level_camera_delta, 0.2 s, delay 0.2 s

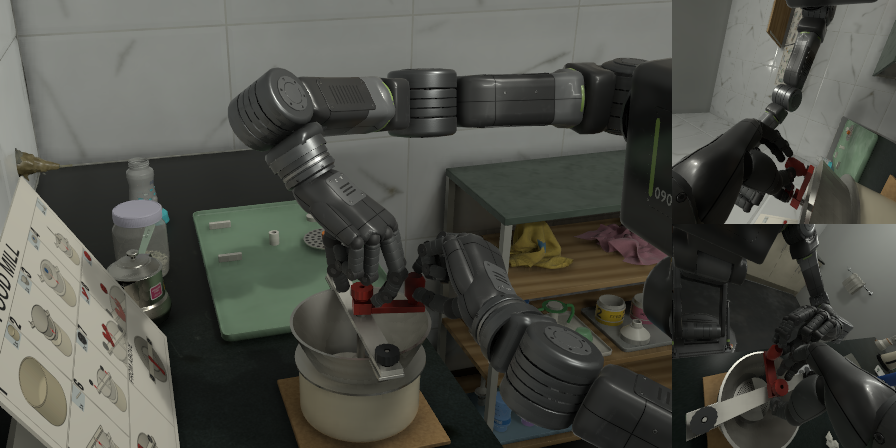R 26 415 751, 0 100 -1, 86 -1 -50, 34, tips 15 22 124, 24 71 125, 6 71 125, -10 40 66, -22 39 59. L 97 405 744, -61 44 66, -22 71 -67, 14, tips 15 -33 124, 23 -61 125, 6 -61 125, -10 -40 65, -21 -39 59. Base. Camera 589, 0 41 91, 100 1 0

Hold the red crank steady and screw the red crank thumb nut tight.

R500500500501501500490t500508500i500495500m500495500l500500500 L500500500500500500501t500500500i500500500m500500500r500500500l500500501 B500500500
